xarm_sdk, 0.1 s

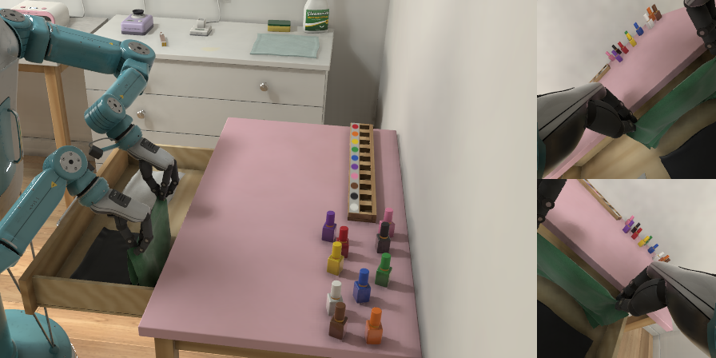R 495 -92 786, 10 0 -99, 99 1 10, 0, tips 16 38 125, 21 49 125, 4 46 125. L 491 101 792, 10 0 -100, -100 -1 -10, 0, tips 13 -39 124, 21 -46 124, 4 -49 126. Base. Camera 877 -1088 1560, -10 86 -51, 99 14 3
right.set_servo_cartesian([495.2, -91.6, 785.8, 174.1, -0.1, 90.8])
right.set_gripper_position(0)
right.move_thumb(16.1, 38.1, 125.1)
right.move_index(21.3, 49.4, 125.4)
right.move_middle(3.9, 45.6, 124.8)
left.set_servo_cartesian([490.7, 101.1, 791.5, -174.5, 0.1, -89.3])
left.set_gripper_position(0)
left.move_thumb(12.8, -38.8, 124.4)
left.move_index(21.5, -46.4, 124.4)
left.move_middle(3.8, -48.5, 125.8)
base.move(0.0, 0.0, 0.0)

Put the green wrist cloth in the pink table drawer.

right.set_servo_cartesian([481.5, -92.4, 784.2, 174.5, 0.1, 90.8])
right.move_thumb(20.6, 79.2, 102.2)
right.move_index(18.1, 22.5, 110.7)
right.move_middle(5.6, 33.6, 117.3)
left.set_servo_cartesian([477.4, 100.9, 790.8, -174.7, 0.1, -89.3])
left.set_gripper_position(5)
left.move_thumb(20.0, -79.5, 101.5)
left.move_index(17.1, -21.8, 110.4)
left.move_middle(5.8, -34.3, 116.9)
base.move(0.0, 0.1, 0.0)
